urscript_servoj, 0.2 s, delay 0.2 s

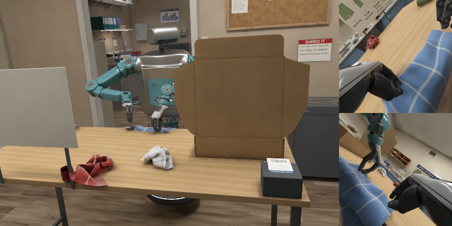R joints 56 57 -89 136 -27 -59 88, 453 -118 51, 53 23 -81, 75 31 58, 5, tips 15 37 124, 22 57 126, 4 57 126. L joints 74 32 -81 108 41 -74 59, 509 75 17, -8 2 -100, -95 31 9, 5, tips 15 -37 124, 21 -57 125, 4 -57 125. Torso joints 256. Base. Camera 1977 568 536, -93 -27 -27, -26 96 -7
servoj([0.9760, 0.9916, -1.5596, 2.3762, -0.4665, -1.0221, 1.5421]) # right
rq_move(242) # right
set_thumb([0.015, 0.037, 0.124]) # right
set_index([0.022, 0.057, 0.126]) # right
set_middle([0.004, 0.057, 0.126]) # right
servoj([1.2987, 0.5611, -1.4139, 1.8828, 0.7194, -1.2906, 1.0278]) # left
rq_move(242) # left
set_thumb([0.015, -0.037, 0.124]) # left
set_index([0.021, -0.057, 0.125]) # left
set_middle([0.004, -0.057, 0.125]) # left
set_torso([0.256])
set_base([0.000, 0.000, 0.0000])

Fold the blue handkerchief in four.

servoj([1.1710, 0.8996, -1.5076, 2.3713, 0.0609, -1.1891, 1.3507]) # right
set_thumb([0.015, 0.036, 0.125]) # right
rq_move(241) # left
